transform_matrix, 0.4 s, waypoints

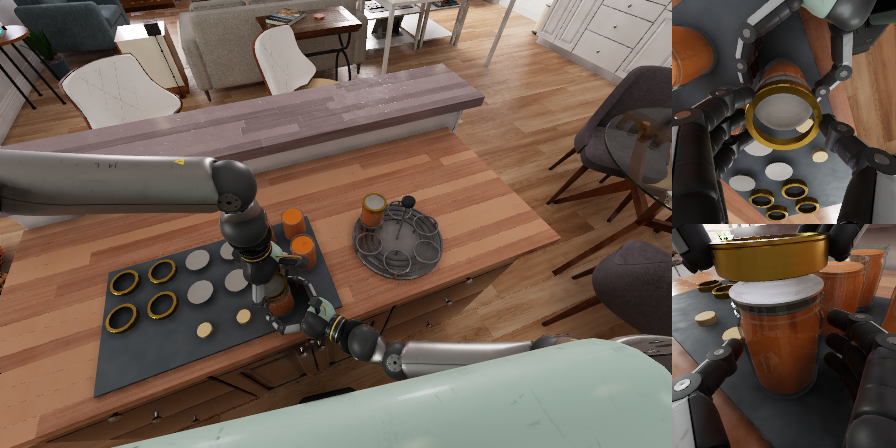R 415 68 53, 63 76 -13, 77 -64 0, 78, tips 0 -49 145, 23 47 147, 0 47 146, -23 47 147. L 420 79 139, -1 0 -100, -94 35 1, 65, tips 0 42 145, 23 -35 146, 0 -41 146, -23 -35 146. Base. Camera 128 -16 739, 58 -11 -80, -19 -98 0
right matrix: 0.088 0.768 0.635 0.415 0.101 -0.641 0.761 0.068 0.991 -0.003 -0.134 0.053; gripper: 0.078; thumb: 0.000 -0.049 0.145; index: 0.023 0.047 0.147; middle: 0.000 0.047 0.146; ring: -0.023 0.047 0.147
left matrix: -0.351 -0.936 -0.012 0.420 -0.936 0.351 0.001 0.079 0.004 0.012 -1.000 0.139; gripper: 0.065; thumb: 0.000 0.042 0.145; index: 0.023 -0.035 0.146; middle: 0.000 -0.041 0.146; ring: -0.023 -0.035 0.146
base: 0.000 0.000 0.000

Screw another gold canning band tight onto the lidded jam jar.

right matrix: 0.088 0.768 0.634 0.414 0.104 -0.641 0.761 0.069 0.991 -0.001 -0.136 0.053; gripper: 0.079; ring: -0.023 0.048 0.147
left matrix: -0.351 -0.936 -0.005 0.421 -0.936 0.351 -0.001 0.076 0.002 0.004 -1.000 0.137; gripper: 0.051; thumb: 0.000 0.017 0.140; index: 0.023 -0.023 0.144; middle: 0.000 -0.023 0.144; ring: -0.023 -0.022 0.144
